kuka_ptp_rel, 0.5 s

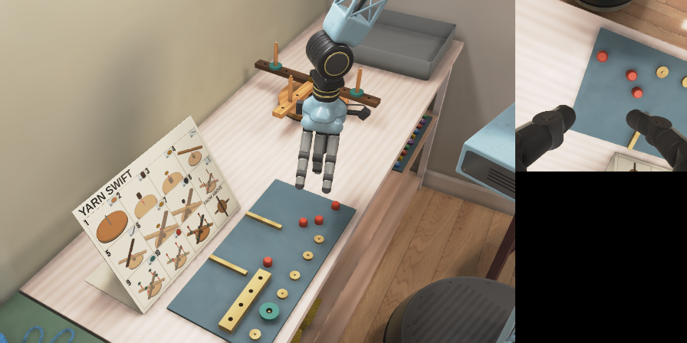R joints -19 32 23 125 -27 27 -61, 468 318 172, 0 0 -100, -55 83 0, 54, tips 0 -40 176, 30 123 159, 0 38 178, -30 124 157. Torso joints 580. Base. Camera -171 1125 1006, 55 -52 -65, -69 -73 -1

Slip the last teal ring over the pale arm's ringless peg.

PTP_REL {A1 -14.21, A2 4.36, A3 -2.43, A4 -5.34, A5 0.98, A6 0.35, A7 8.94}
GRIP(54.5)
